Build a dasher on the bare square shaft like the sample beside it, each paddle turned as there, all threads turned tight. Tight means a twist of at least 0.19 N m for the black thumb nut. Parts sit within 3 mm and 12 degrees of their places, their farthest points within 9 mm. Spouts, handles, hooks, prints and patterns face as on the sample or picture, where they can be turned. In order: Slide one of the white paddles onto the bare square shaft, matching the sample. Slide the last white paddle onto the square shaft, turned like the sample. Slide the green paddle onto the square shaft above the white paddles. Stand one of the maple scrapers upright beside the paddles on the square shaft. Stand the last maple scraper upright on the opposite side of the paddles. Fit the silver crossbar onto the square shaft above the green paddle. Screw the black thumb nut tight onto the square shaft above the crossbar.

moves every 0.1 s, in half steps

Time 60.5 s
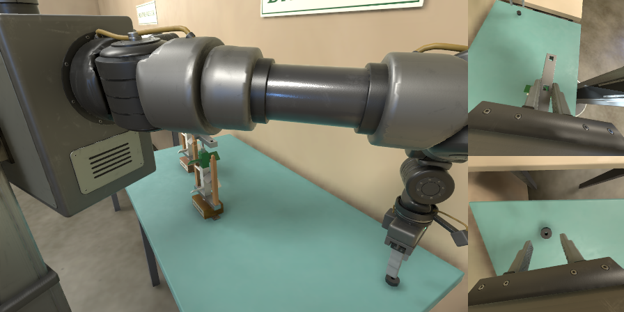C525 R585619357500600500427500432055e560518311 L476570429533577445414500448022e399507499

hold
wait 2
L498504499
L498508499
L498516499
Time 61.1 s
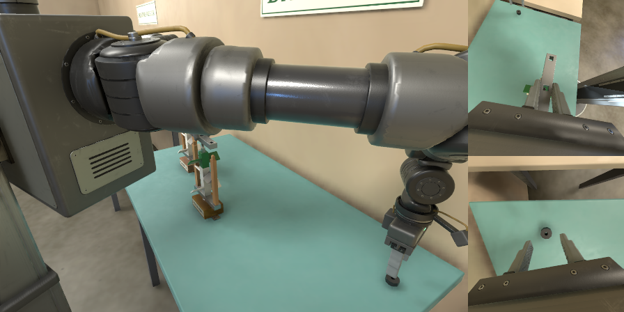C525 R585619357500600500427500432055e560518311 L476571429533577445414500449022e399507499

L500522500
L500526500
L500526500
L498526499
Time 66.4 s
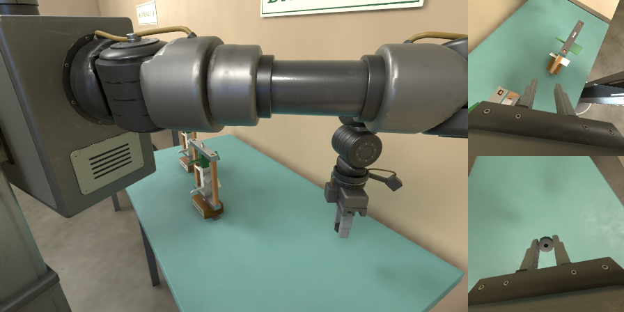C525 R557608376501600500498500400027e562516320 L450570470551576460438500421034e355507507

R390436574499434502500 L475500541500486500500
R390438574499434502500e509448609 L487500521
R390438575499434502500e503438622
R390438574499434502500e492426631
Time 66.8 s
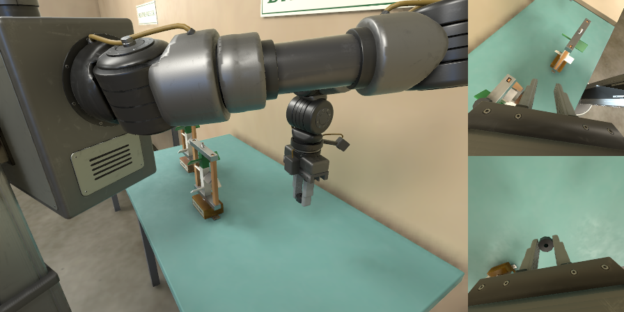C525 R538597389501600500536500407027e564507339 L448571474552576462441500419034e350508507

R388436575499434502500e479422640 L500500500
R388438573500434500500e466422640
R388438575499434502500e455428637
R390438574499434502500e446434626
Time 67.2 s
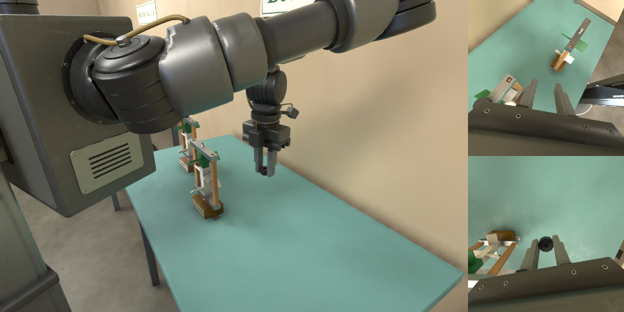C525 R515583404500600500576500435027e558492365 L448571474552577462441500419034e350508507

R390438575499434502500e434436622
R390442574500434500500e423442617
R388448575500432500500e417450611
R387456577499432502500e411458603
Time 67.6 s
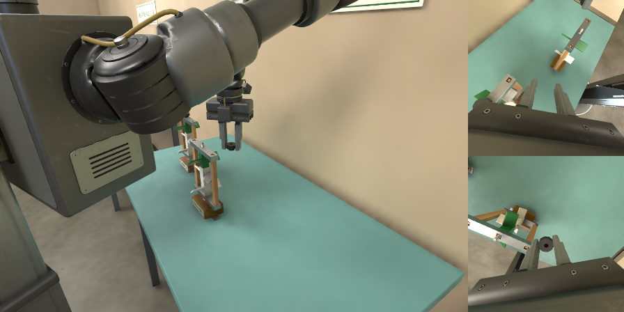C525 R493573419501600500597499475027e544480389 L448571474552577462441500419034e350508507

R393470572499436502500
R403482565501442502500
R430502546502458501500
R458514527502474501500
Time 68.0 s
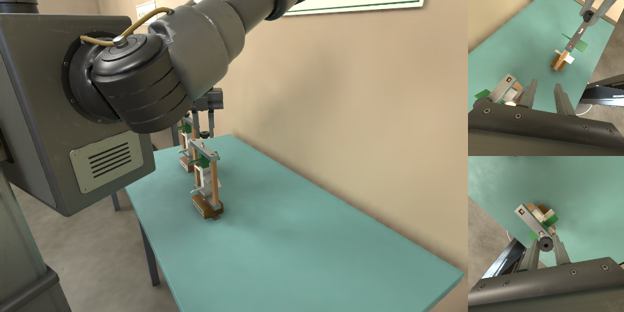C525 R476570430501600500600500509027e528477405 L448571474552577462441500419034e350508507

R484516510
R497512503
hold
hold
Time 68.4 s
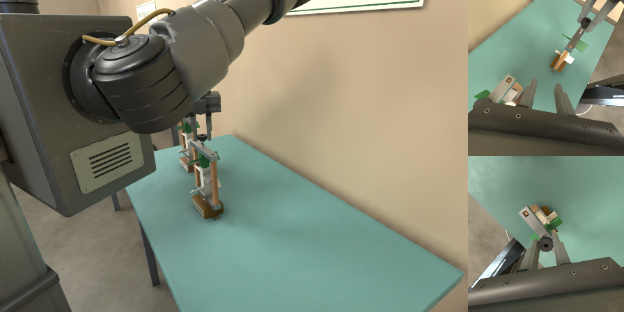C525 R475572431500600500599500512027e527479407 L448571474552577462441500419034e350508507

hold
hold
hold
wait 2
R498502499
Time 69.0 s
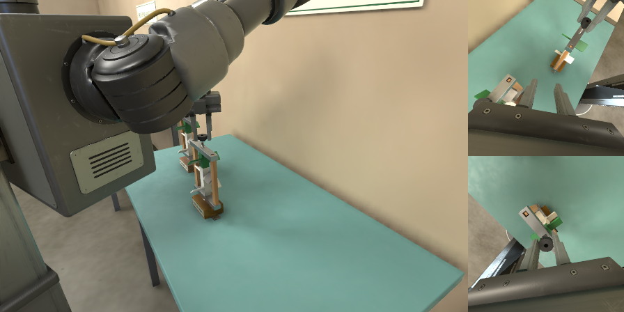C525 R475572431500600501599500511027e527479407 L448571474552577462441500419034e350508507

R498506499
R498510499
R500512500
R500514500
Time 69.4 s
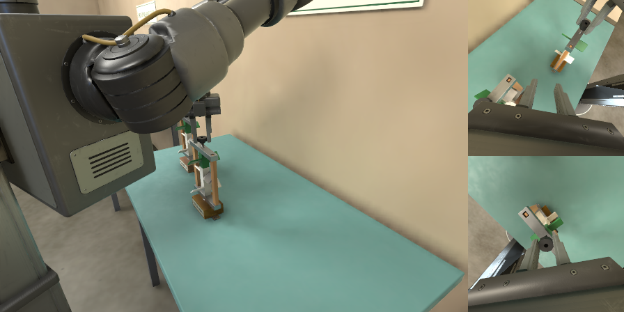C525 R475574431500600500599500511027e527480408 L448571474552577462441500419034e350508507

R500514500
R498514499
R500512500
R500510500
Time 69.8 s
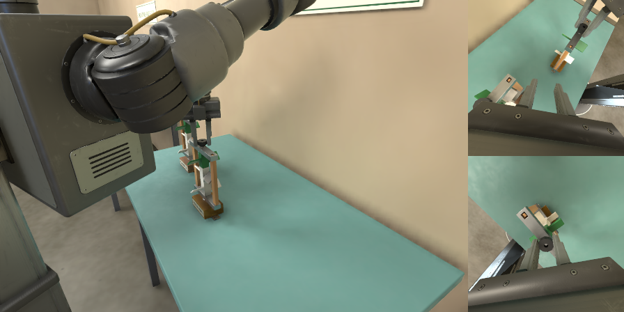C525 R475576431500600500599500512027e526482409 L448570474552577462441500419034e350508507

R500500500
hold
hold
hold
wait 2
